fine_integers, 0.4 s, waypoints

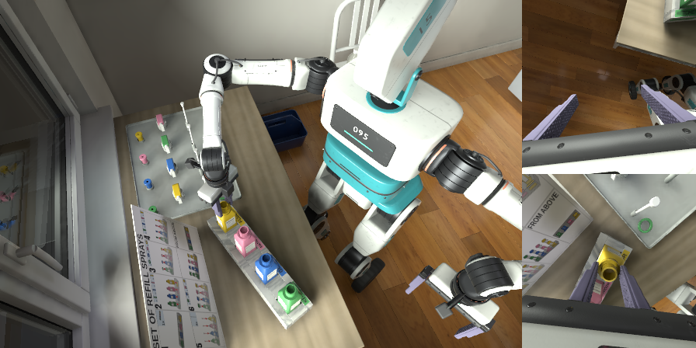R 485 -209 164, 0 0 -100, -97 -25 0, 42. L 300 410 253, 0 0 -100, 0 -100 0, 128. Base. Camera 743 298 1168, -36 -43 -83, -75 66 -2
48541,-20893,16414,-24873,19183,3,4230,30005,41003,25337,31411,5,-1,12800,0,0,0

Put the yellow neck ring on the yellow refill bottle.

48539,-20890,16138,-24784,19249,-46,5230,30016,40928,25311,31411,5,1,12800,-1,-1,5
